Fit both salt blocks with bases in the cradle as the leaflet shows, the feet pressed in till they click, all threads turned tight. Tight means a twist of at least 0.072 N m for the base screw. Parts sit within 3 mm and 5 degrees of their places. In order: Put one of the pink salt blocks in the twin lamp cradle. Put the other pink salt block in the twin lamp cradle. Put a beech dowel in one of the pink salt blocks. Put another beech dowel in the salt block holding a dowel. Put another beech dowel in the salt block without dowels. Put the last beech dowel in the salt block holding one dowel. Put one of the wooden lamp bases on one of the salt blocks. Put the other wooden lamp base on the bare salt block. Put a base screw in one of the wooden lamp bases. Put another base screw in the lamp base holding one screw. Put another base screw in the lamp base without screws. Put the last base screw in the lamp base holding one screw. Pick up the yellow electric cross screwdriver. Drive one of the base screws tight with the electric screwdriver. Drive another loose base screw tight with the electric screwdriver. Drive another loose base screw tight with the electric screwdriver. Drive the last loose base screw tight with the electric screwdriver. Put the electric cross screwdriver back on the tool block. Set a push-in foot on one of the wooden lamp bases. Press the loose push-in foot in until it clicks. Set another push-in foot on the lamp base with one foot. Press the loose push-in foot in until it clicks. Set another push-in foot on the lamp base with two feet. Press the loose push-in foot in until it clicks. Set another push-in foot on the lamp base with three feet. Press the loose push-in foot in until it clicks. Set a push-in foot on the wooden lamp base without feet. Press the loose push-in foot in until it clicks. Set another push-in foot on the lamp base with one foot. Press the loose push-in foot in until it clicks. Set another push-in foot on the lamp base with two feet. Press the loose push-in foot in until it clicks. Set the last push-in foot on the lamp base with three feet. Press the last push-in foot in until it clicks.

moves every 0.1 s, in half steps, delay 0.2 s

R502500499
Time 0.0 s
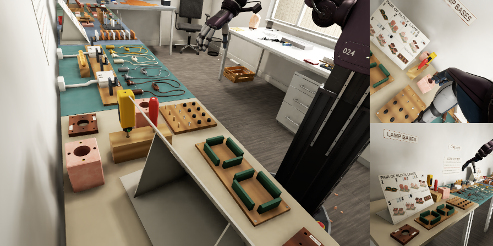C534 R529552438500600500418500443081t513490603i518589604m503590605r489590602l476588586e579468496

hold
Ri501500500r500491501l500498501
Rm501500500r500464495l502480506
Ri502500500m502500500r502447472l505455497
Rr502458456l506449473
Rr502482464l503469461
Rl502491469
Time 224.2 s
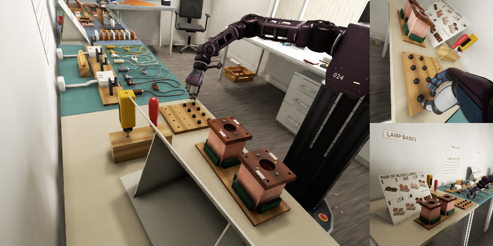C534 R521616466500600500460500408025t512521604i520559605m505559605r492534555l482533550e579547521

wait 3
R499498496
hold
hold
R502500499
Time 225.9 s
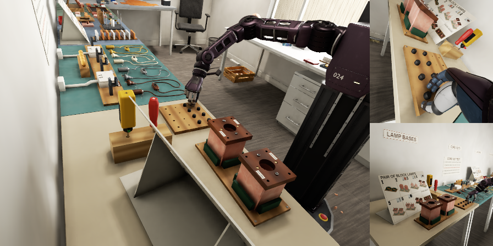C534 R521623465500600500458500409028t513519605i520560606m505559605r492534556l482533550e578548519

hold
Rt500506500i500494500m500495500
Rt500505500i500494500m500494500
Rt500505500i500494500m500494500
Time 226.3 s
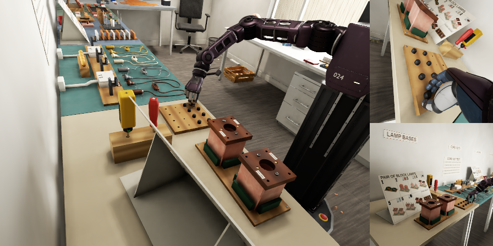C534 R521623465500600500458500409020t513523605i520555606m505556606r492534556l482533550e578548519

Rt500506500i500494500m500494500
R501502498t500506500i500495500m500494500
Rt500504499i500497499m500498499
Rt500509497i499496498m500497498r500500499l500500499
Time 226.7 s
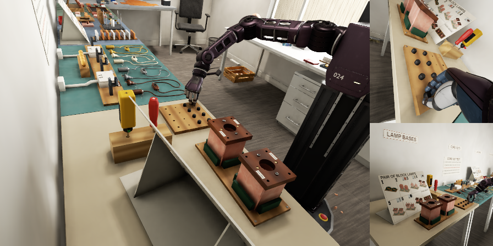C534 R521623465500600500458500409011t513526605i520550606m505550606r492534556l482533550e578548519

Rt501512495i499495497m499496497r500500497l501500498
R501500498t501512496i499495498
R501486498l501500498
R503468497t501510497m500496498r500500498l501500498
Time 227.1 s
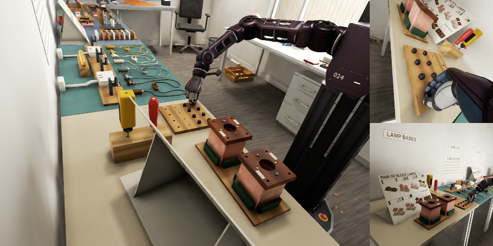C534 R521623466500600500458500409009t513527605i520549605m505549605r492534554l482533549e578548519

R504446493
R508430485r500500498l500500498
R515418467
R525414447i498494498r500500498l500500498
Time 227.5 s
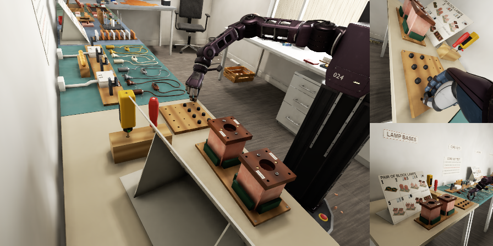C534 R521616465500600500458500409009t513528604i520549606m505549605r492534552l483533547e579546521

R534422428
R540432414r500500498l500501498
R543444403
R544454400
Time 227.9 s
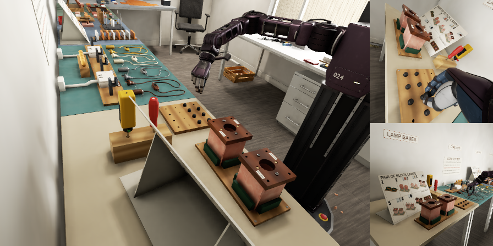C534 R525602456500600500458500409009t513528604i520549606m505549605r492534550l482533545e580543522

R548462397r499501499l500501499
R549468395
R549474395
R549478393
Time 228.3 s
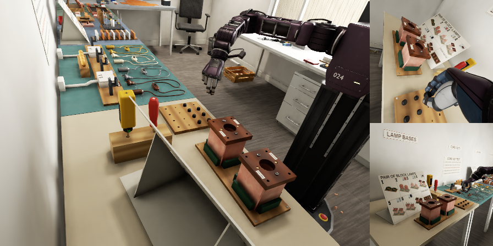C534 R535591434500600500458500409009t513528604i520549606m505549605r492534548l482534543e574542515

R549482393t500510497r500501499
R551484392
R551486392
R551490392
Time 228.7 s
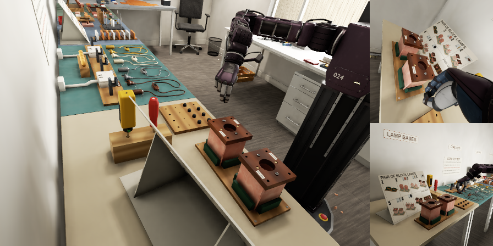C534 R544587412500600500458500409009t513528604i520549606m505549605r491535547l482535543e567541501

R551492392
R551494394
R552496392
R551500392
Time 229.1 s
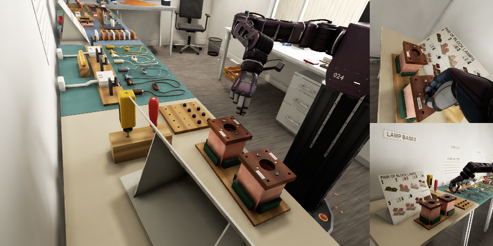C534 R553585391501600500458500409009t512528604i520549605m505550605r491535547l482535543e561540482

R551502392
R549504395
R549506395
R551510394
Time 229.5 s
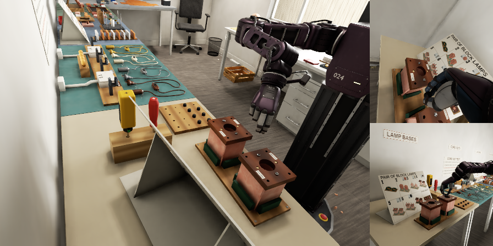C534 R561585372501600500458500409009t512528604i520549605m505550605r491535547l482535543e561541460

R547514401
R542518413
R530522437
R519522464
